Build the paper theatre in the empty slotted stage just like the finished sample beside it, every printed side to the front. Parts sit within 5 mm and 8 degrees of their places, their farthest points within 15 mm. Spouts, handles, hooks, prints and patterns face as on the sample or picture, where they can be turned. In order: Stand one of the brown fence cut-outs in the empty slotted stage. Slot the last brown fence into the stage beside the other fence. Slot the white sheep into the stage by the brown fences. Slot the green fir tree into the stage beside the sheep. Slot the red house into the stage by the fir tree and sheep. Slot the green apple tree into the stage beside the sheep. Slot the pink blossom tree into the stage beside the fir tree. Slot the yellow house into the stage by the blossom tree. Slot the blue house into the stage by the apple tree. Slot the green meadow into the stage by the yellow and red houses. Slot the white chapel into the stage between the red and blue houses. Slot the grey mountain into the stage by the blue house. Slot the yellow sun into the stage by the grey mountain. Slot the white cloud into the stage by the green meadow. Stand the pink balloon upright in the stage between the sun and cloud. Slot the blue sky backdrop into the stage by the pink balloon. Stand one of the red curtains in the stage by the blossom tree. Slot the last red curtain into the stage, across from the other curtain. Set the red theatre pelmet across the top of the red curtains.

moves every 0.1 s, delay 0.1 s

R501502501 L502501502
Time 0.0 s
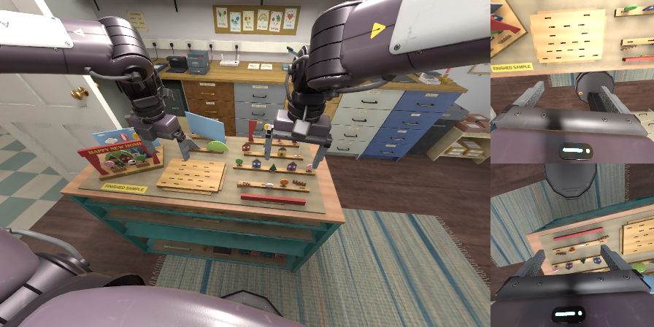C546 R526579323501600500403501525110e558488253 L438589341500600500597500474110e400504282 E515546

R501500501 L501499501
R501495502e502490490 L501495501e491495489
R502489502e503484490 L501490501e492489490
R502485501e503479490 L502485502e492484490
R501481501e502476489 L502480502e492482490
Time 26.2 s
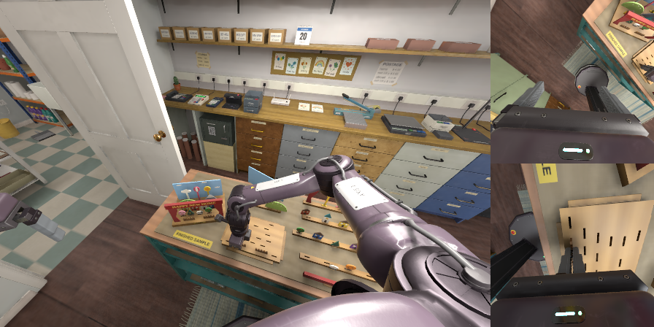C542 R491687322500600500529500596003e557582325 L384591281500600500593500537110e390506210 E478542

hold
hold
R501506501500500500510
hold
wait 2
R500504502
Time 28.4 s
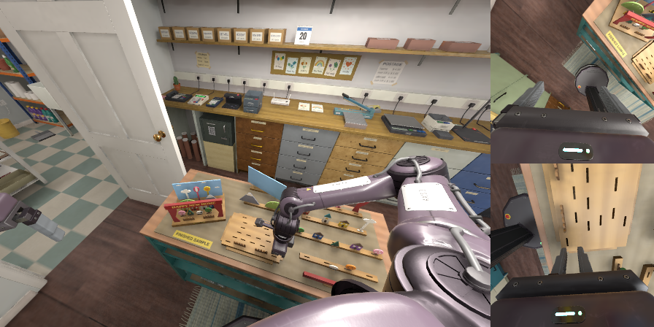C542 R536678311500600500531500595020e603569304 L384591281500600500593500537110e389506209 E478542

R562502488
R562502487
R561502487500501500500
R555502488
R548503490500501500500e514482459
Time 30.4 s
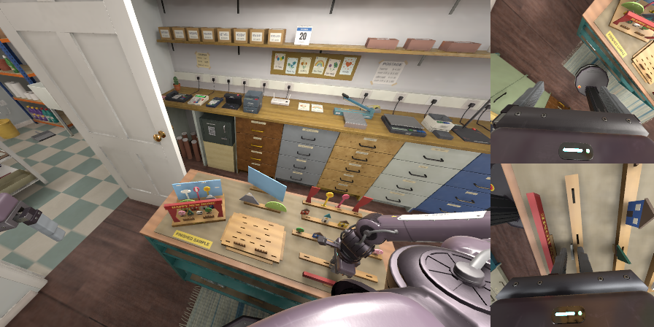C542 R583687301500600500533500595020e619558278 L384591281500600500593500537110e389506210 E478542

hold
hold
R500502502500500500480
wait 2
R501501501
hold
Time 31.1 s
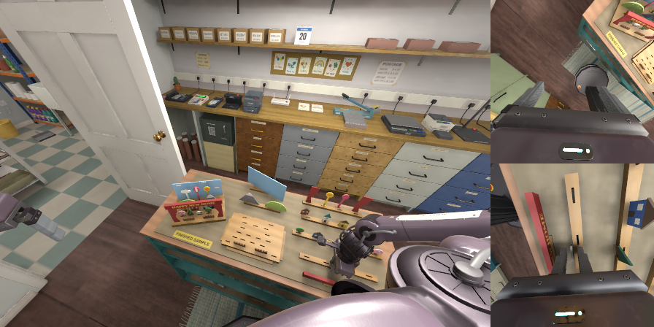C542 R583688301500600500533500595019e619558278 L383591281500600500593500537110e389506210 E478542

hold
hold
hold
R501497501
R500490501
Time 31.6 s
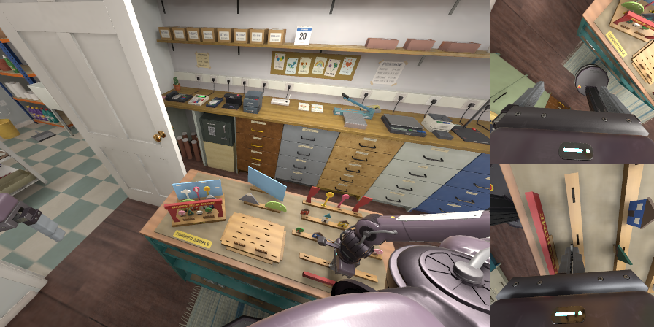C542 R583687301500600500533500595002e620557277 L383591281500600500593500537110e389506210 E478542

R499483502500502500500
R498478502500507500500
R492485504500517500500
R485495507500528500500e501504499
R474500510499539500500
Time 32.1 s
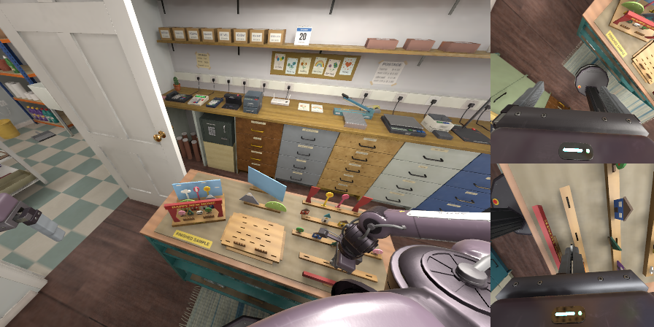C542 R579678302500600500556500583002e621556273 L383591281500600501593500537110e389506211 E478542

R465502513499546501500
R460502515500546500500
R456502515500546500500
R454502515500546500500
R454502516500546500500
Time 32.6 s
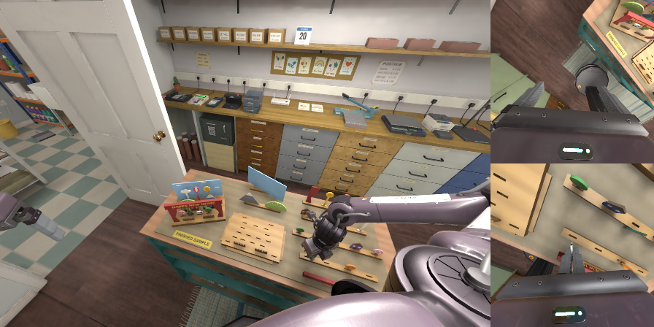C542 R556677309500600500599500510002e613563291 L384591281500600500593500537110e389506210 E478542

R453502516500546500500
R451502516500547500500
R450502517500548500500
R449502518500550500500
R450502517500550500500
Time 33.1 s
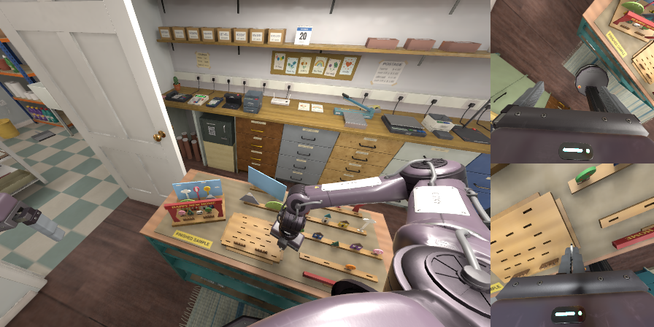C542 R528677318500600500569500428002e594573312 L384591281500600500593500537110e389506210 E478542

R452502515500550501500e456513525
R457501514500549501500e459508521
R466501513500547500500e465508515
R475503509500540500500
R485504506500530500500
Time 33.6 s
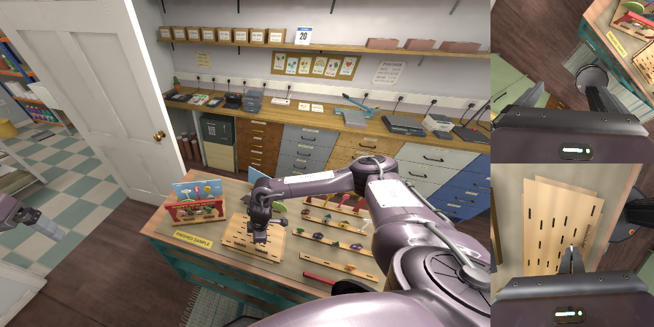C542 R507678324500600500487500401002e576579321 L384591281500600500593500537110e390506209 E478542

R493506504500518501500
R497507503500508501500
R500507502
hold
hold
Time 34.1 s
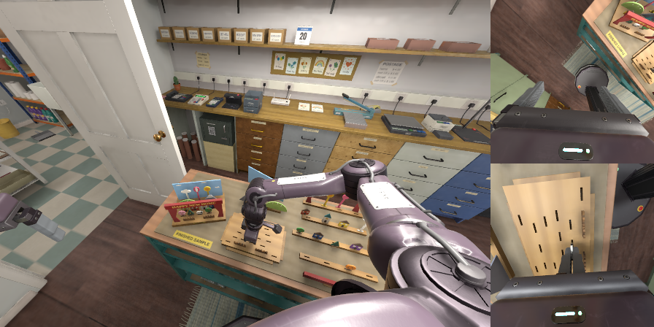C542 R505680325499600501471500404002e574582320 L384591281500600500593500537110e389506209 E478542

hold
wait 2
R501504501499500500500
R501507501
R501508501499501500500
R500508502
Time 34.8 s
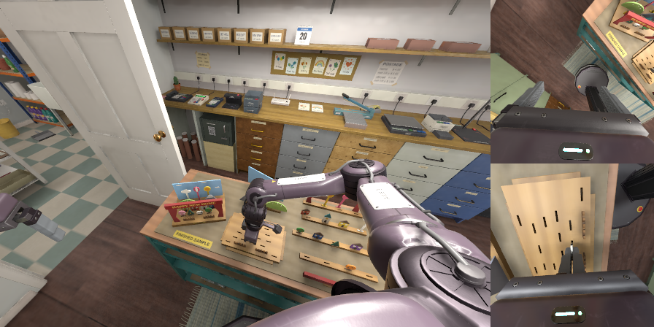C542 R505681325500600500471500404002e573582320 L384591281500600500593500537110e390506210 E478542

R500508501
R501508501
R501507501
R500508501
R500510502
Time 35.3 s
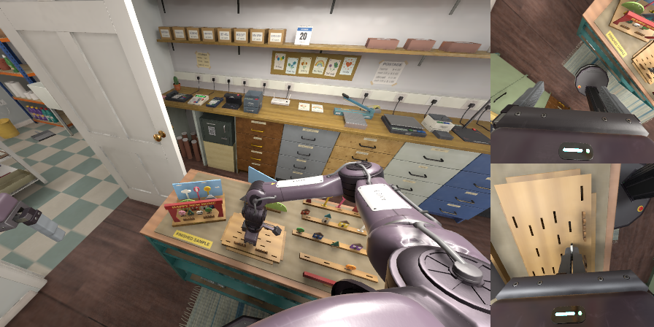C542 R505684325500600499470499405002e572584320 L384591281500600500593500537110e390506210 E478542

R500511502
R501508501
hold
hold
R501507501499500500511
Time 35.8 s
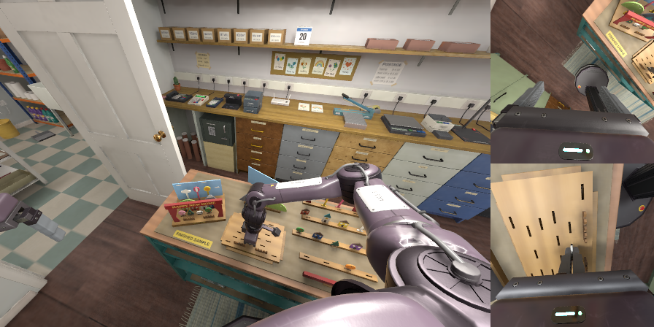C542 R505686325499600500470500405002e572584321 L384591281500600500593500537110e389506210 E478542

hold
hold
hold
R500501502
R501496501
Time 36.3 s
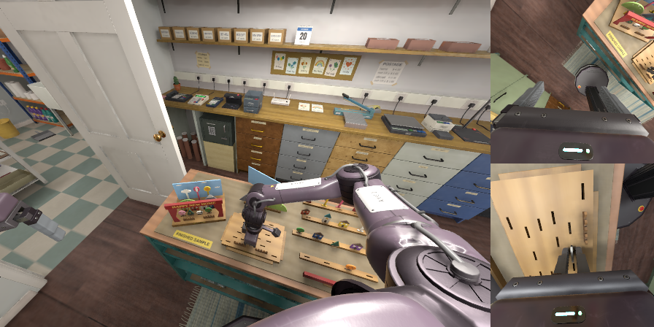C542 R505687324500600499470499405013e572585320 L384591281500600500593500537110e390506209 E478542

R501490501
R503480501
R506472501500499500507
R517475502
R529484501499499499500
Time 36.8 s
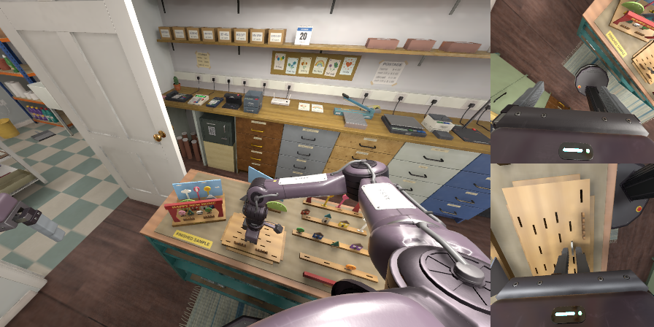C542 R507677325499600500471499404013e578579319 L384591281500600500593500537110e390506210 E478542

R542493500499498500500e531483489
R552499499500498500500
R559502499500498500500
R562503499499497500500
R562502499
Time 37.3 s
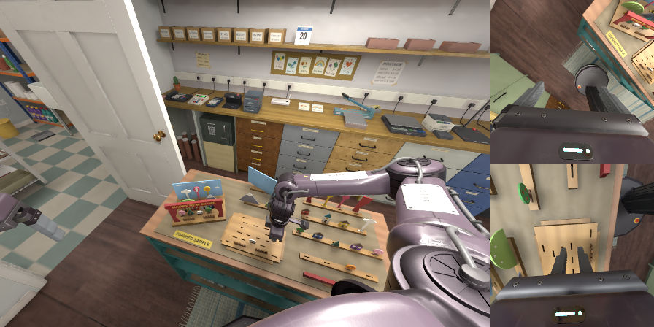C542 R534673324500600499474499403020e601570306 L384591281500600500593500537110e389506209 E478542

R561502499500498500500
R561503500500497500500
R561502499
R562502500500498499500
R561502500500498499500
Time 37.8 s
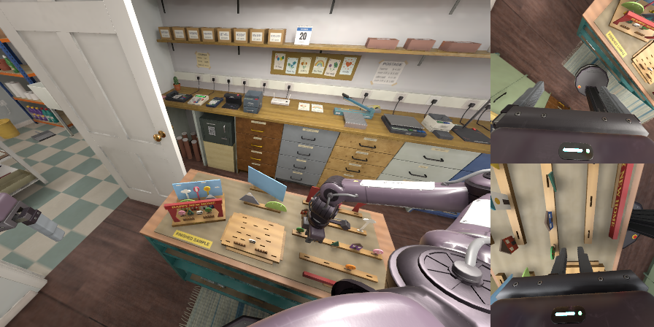C542 R568673323500600499478499402020e616560286 L384591281500600500593500537110e389506210 E478542

R554502500500498500500
R545502500500498500500
R532504501
R519506502500499500500
R509507501
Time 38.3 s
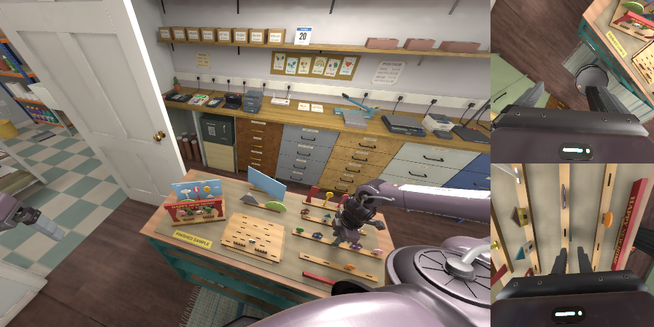C542 R592674322500600499482499402020e619555278 L383591281500600500593500537110e389506210 E478542

R503507501
R501506501
hold
hold
hold
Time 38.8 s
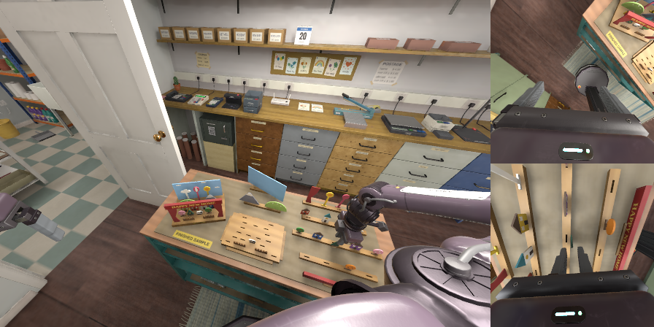C542 R593675322500600499482499402020e619555278 L383591281500600500593500537110e389506210 E478542

R502502502
R503503502500499500500
R503505501
R503509501500499500500
R502513501
R501517501
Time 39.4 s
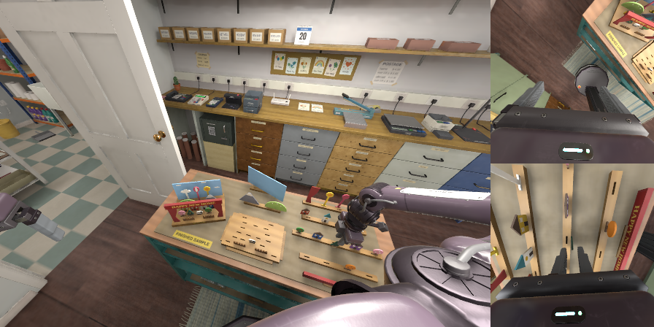C542 R594678322500600500484500401020e619556279 L383591281500600500593500537110e389506210 E478542

R501517501
R501514502
R500509501
R501506501
hold
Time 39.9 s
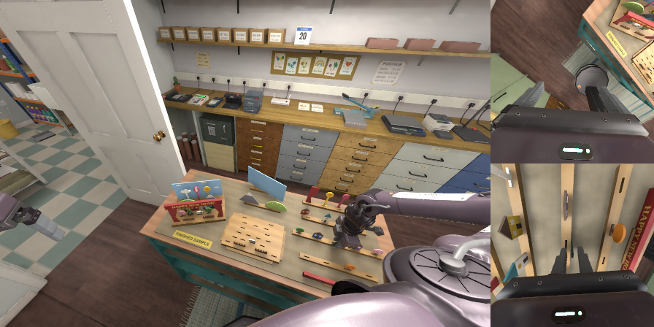C542 R594684322500600500484500401020e618558282 L383591281500600500593500537110e389506210 E478542

hold
R500502502500500500480
hold
hold
hold
hold
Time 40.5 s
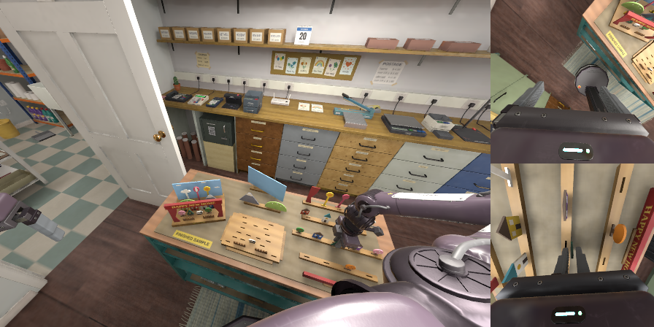C542 R594684322500600500484500401003e618559282 L383591281500600500593500537110e389506210 E478542

hold
hold
hold
R501497501
R501491501
R499479502500498500500
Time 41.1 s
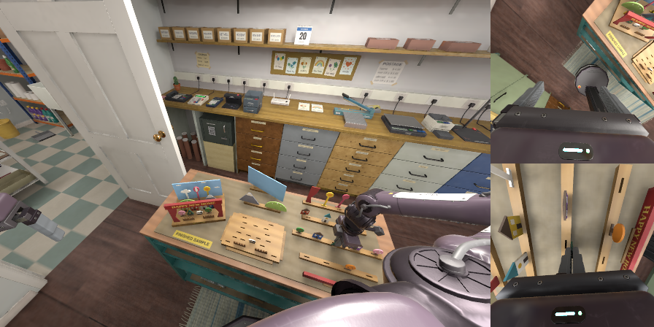C542 R594682322500600500484500401002e618557281 L383591281500600500593500537110e389506210 E478542

R495470502500494500500e509490476
R486474502499484500500e505493482
R475483503499473501500
R462493504499462500500
R450500506500454500500
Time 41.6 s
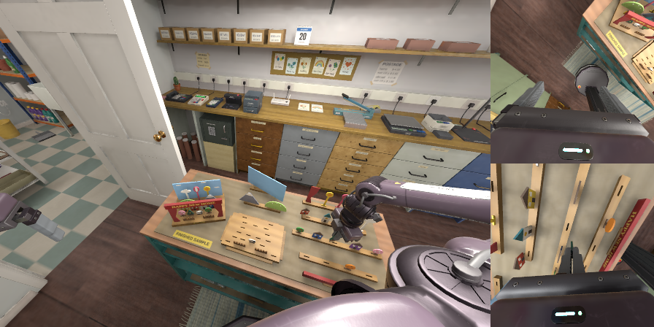C542 R583669323500600500525500403002e619556279 L383591281500600500593500537110e389506211 E478542

R443503506500452500500
R440502505500452500500
R439502505500451500500
R439502505500451501500
R439502505499451501500e466516542
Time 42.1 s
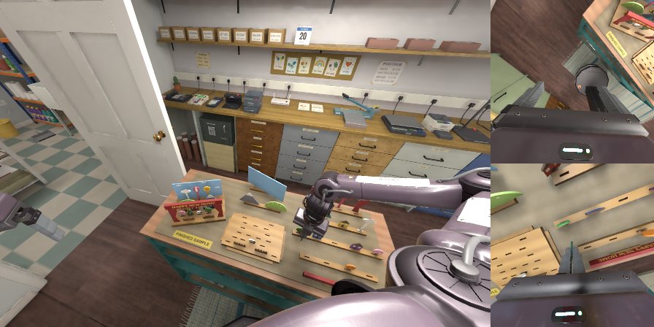C542 R549669325500600500593500464002e609566297 L384591281500600500593500537110e389506210 E478542

R439502505499451500500
R439501507500451500500
R438502505500451500500
R439502505500451501500
R442502505500451501500
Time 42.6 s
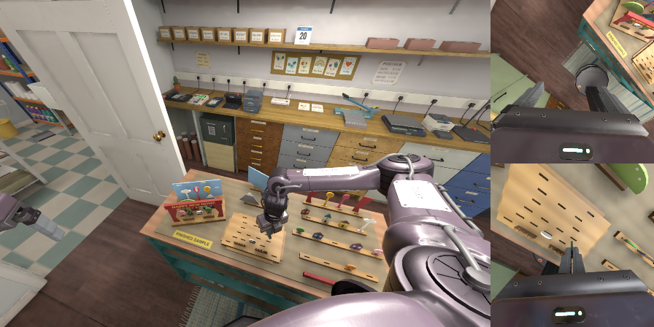C542 R515669326500600500583500555002e584574318 L384591281500600500593500537110e390506209 E478542

R450505504500454500500e446502522
R460508503500460500500e453499516
R473513503500471501500
R485517503500482501500
R494515502500491500500
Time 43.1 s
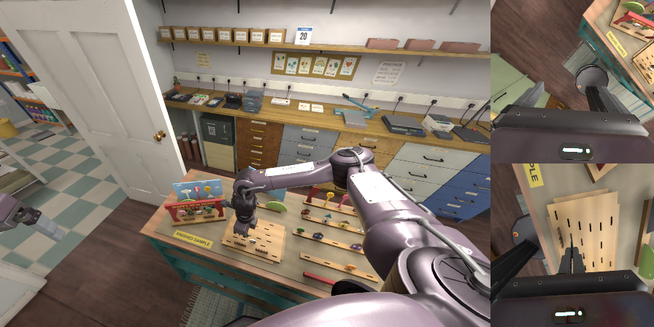C542 R495674328500600500532500595002e564576325 L384591281500600500593500537110e390506209 E478542

R499510501
R500506501
hold
hold
R501501502
hold
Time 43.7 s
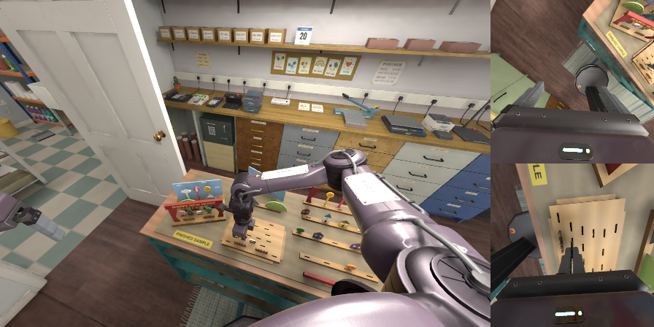C542 R495676328501600500530500595002e562577325 L384591281500600500593500537110e390506209 E478542

hold
hold
R501501502
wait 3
R500505502499500501500
R500508502
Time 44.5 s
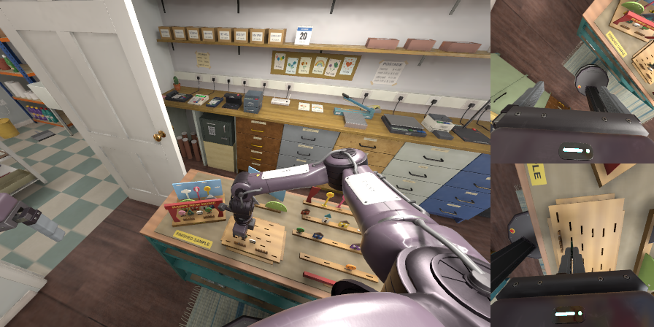C542 R495677328500600500530500595002e563577325 L384591281500600500593500537110e390506209 E478542

R500509501
R500508500
R500507501
R501507502
R501508502
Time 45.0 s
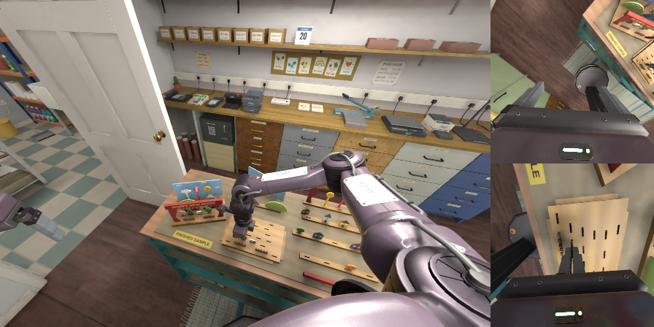C542 R495679328500600499530501595002e562578325 L384591281500600500593500537110e390506210 E478542

R501511502
R501515502
R501519501
R501520501
hold
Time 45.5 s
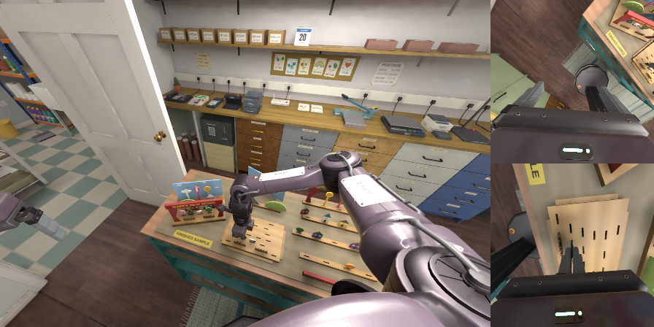C542 R494680330501600500530500595003e560579327 L384592282500600501593500537110e389506212 E478542

hold
hold
R505518500
hold
hold
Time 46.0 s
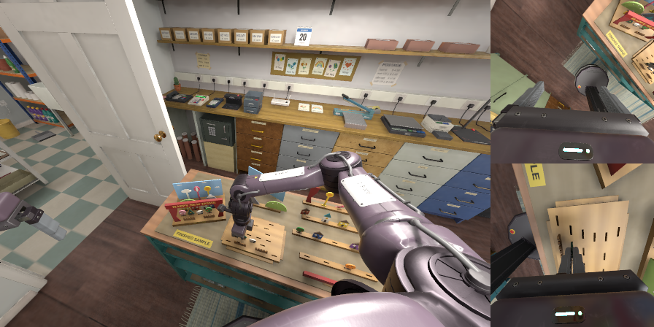C542 R494680330500600499530500595002e560579326 L384591282500600501593500537110e390506212 E478542

R505509500
R505501500
R505497500
R503495500
R501495500
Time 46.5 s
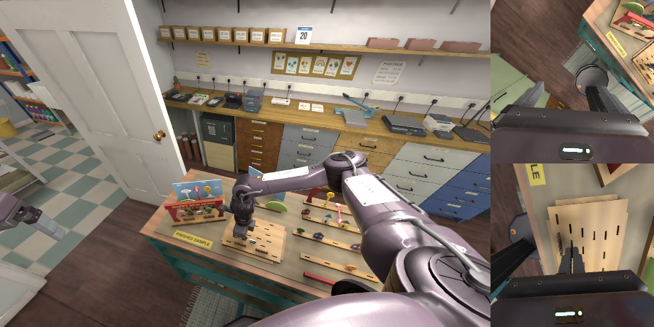C542 R495678328500600499530501595002e563578324 L384591281500600500593500537110e390506209 E478542

R500498500500499500500
hold
hold
hold
hold
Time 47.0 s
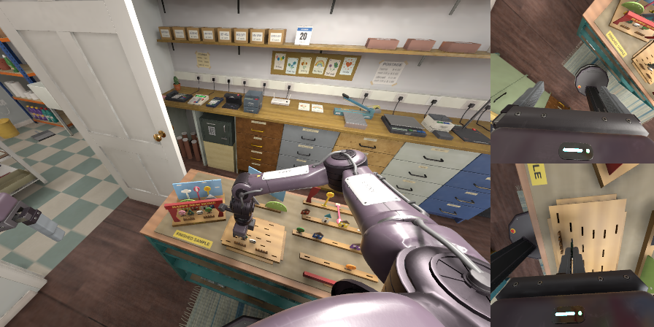C542 R495677328500600499529501596002e563578325 L384591281500600500593500537110e390506209 E478542

hold
hold
R500502500
hold
R500503501
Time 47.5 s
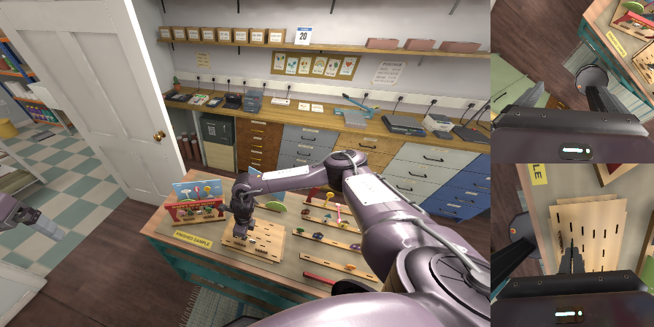C542 R495677328500600499529501596002e563578325 L384591281500600500593500537110e390506209 E478542

hold
hold
hold
R500502502501500503500
R499502502502501505500
R499502502502501505500
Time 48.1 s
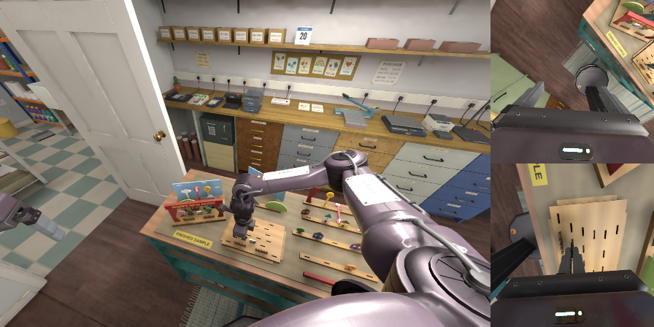C542 R494678328497600501529500596002e565578324 L384591281500600500593500537110e390506209 E478542

R500503502501500504500
R500505502
R500507502
R500508502
R501508501
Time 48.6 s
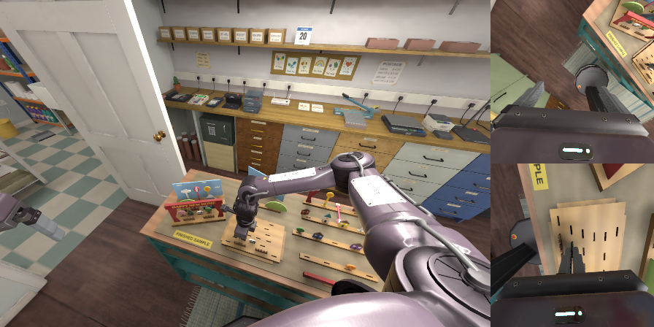C542 R494679328492600502529500596002e567579324 L384591281500600500593500537110e390506209 E478542

R501507501
R501508501
R501511501
R501512501
R501509501
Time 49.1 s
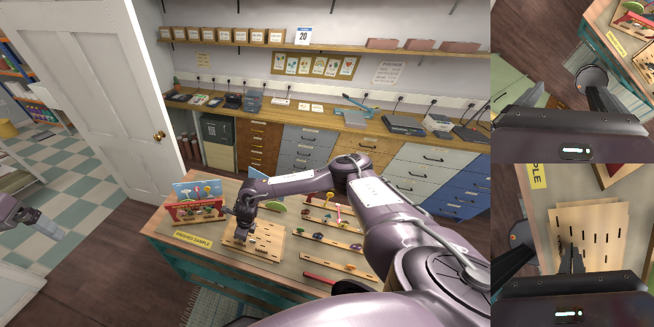C542 R494683328492600502530500596002e566580323 L384591281500600500593500537110e390506210 E478542

hold
hold
R501506501499500500510
hold
hold
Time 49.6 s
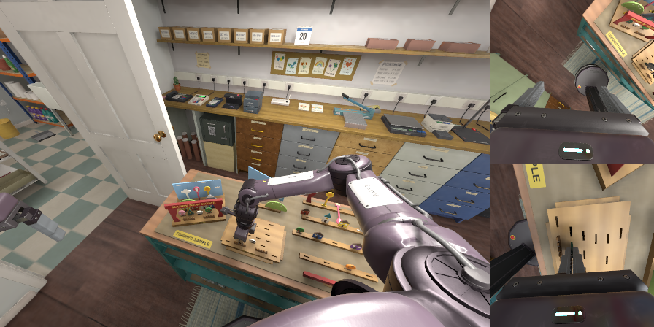C542 R494683328492600502530500596002e566580324 L384591281500600500593500537110e390506210 E478542

hold
hold
hold
hold
R501497501
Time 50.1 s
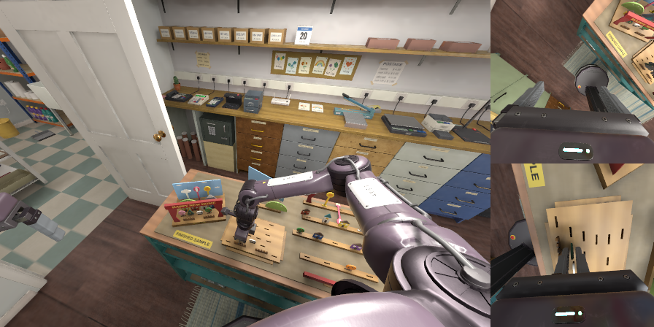C542 R494684328492600502530501596012e566581323 L384591281500600500593500537110e390506209 E478542

R501491501
R502482502
R505476504
R513481507500499499500
R522489510500497499508
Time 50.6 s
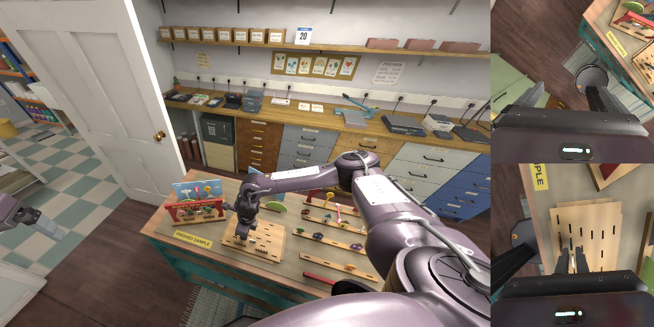C542 R497674329493600502529500596012e571576323 L384591281500600500593500537110e390506209 E478542

R534496515500497499500
R545500520500496498500
R552502522500496498500
R554503523501496499500e530487486
R555503524501496498500
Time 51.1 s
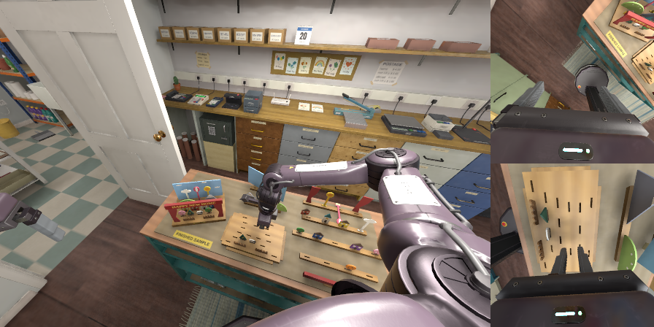C542 R521673339495600503522498598020e587570317 L384591281500600500593500537110e389506209 E478542

R555502525501496498500
R555502525501496498500
R555502524500496498500
R555503524500496498500
R553503524501496498500
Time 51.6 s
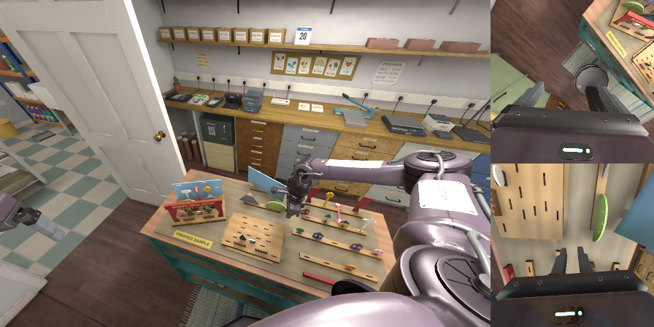C542 R552673352498600504514496599020e600566308 L384591281500600500593500537110e389506209 E478542

R548502521501496498500
R541502517501496499500
R529504513501497499500
R517506509
R508507506
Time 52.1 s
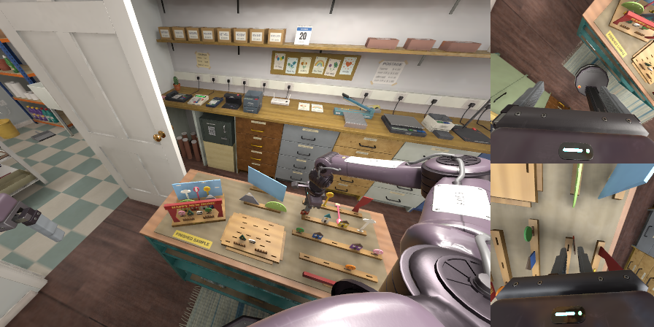C542 R571673360500600506508494600020e603565305 L384591281500600500593500537110e389506209 E478542

R503508503
hold
hold
hold
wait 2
R500503503
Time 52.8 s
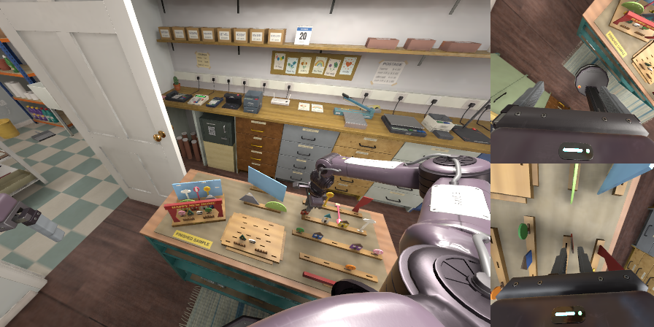C542 R572675360500600506508494600020e603566305 L384591281500600500593500537110e389506209 E478542

hold
hold
R501502502
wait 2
R501505501499499500500
R501509501
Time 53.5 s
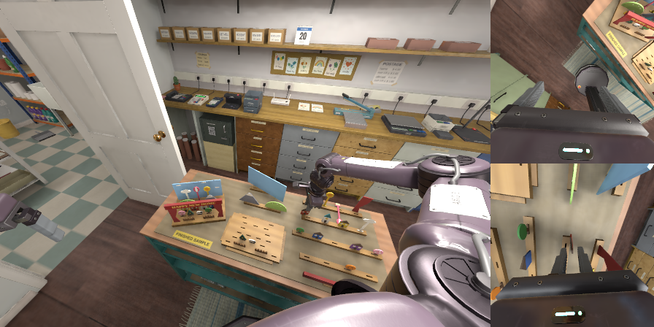C542 R572675361500600506508494600020e602566305 L384591281500600500593500537110e389506209 E478542

R501514502500499500500
R502516502
R502515502e499499501
R500512502
R500508502
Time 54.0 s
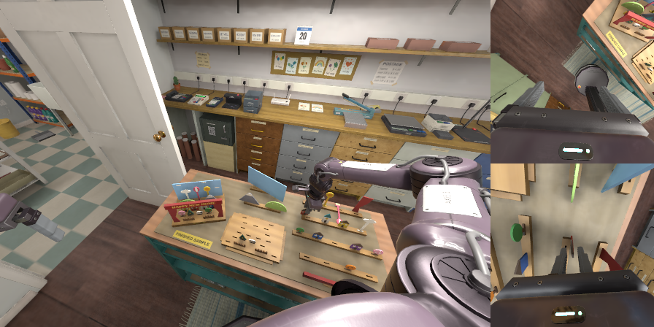C542 R572681361500600506506494600020e600568307 L384591281500600500593500537110e389506209 E478542

R501505501
hold
R501503502500500500480
hold
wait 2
R500502501
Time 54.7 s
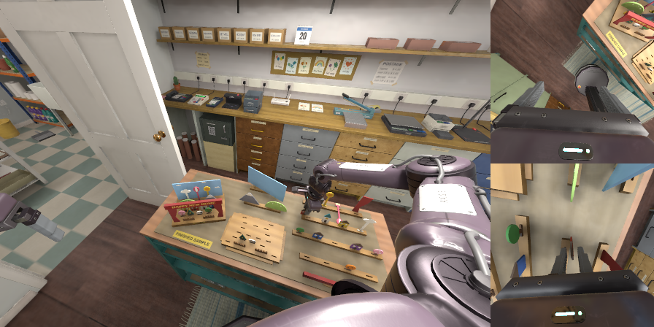C542 R572682361501600506506494600016e600568308 L384591281500600500593500537110e389506209 E478542

hold
hold
hold
R500497502
R500491502
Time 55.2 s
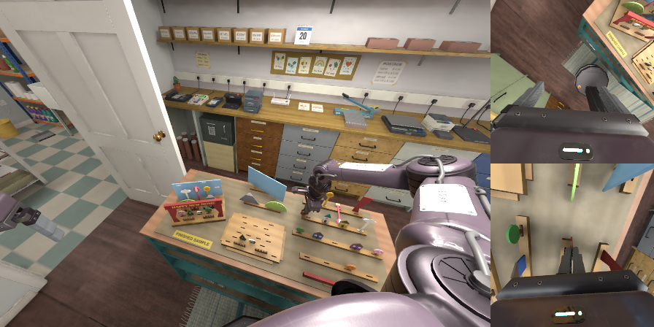C542 R572681361500600506506494600003e600568307 L384591281500600500593500537110e389506209 E478542

R500482501
R497477500499501500500
R488484496499502500500
R477493493499502500500
R463499488499503500500
